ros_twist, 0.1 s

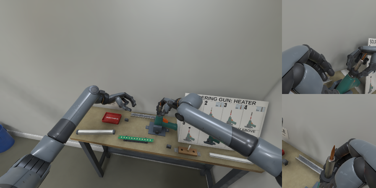R 646 -2 167, -11 46 -88, 97 25 1, 24, tips 17 26 123, 25 67 125, 6 67 124, -13 41 58. L 618 159 209, -23 -81 -54, -96 28 -1, 27, tips 17 -25 123, 25 -68 125, 6 -68 124, -13 -41 67. Base. Camera 135 15 709, 76 14 -63, 18 -98 0

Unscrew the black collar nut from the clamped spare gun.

right_twist: {linear: {x: -0.004, y: -0.004, z: 0.001}, angular: {x: 0.03, y: 0.01, z: -0.91}}
right_gripper: {position: 0.027}
right_thumb: {thumb_x: 0.000, thumb_y: 0.000, thumb_z: 0.000}
right_index: {index_x: 0.000, index_y: 0.000, index_z: 0.000}
right_middle: {middle_x: 0.000, middle_y: 0.000, middle_z: 0.000}
right_ring: {ring_x: 0.000, ring_y: 0.000, ring_z: 0.000}
left_twist: {linear: {x: 0.000, y: 0.000, z: 0.000}, angular: {x: 0.00, y: 0.00, z: 0.00}}
left_gripper: {position: 0.027}
left_thumb: {thumb_x: 0.000, thumb_y: 0.000, thumb_z: 0.000}
left_index: {index_x: 0.000, index_y: 0.000, index_z: 0.000}
left_middle: {middle_x: 0.000, middle_y: 0.000, middle_z: 0.000}
left_ring: {ring_x: 0.000, ring_y: 0.000, ring_z: 0.000}
cmd_vel: {linear: {x: 0.000, y: 0.000}, angular: {z: 0.00}}
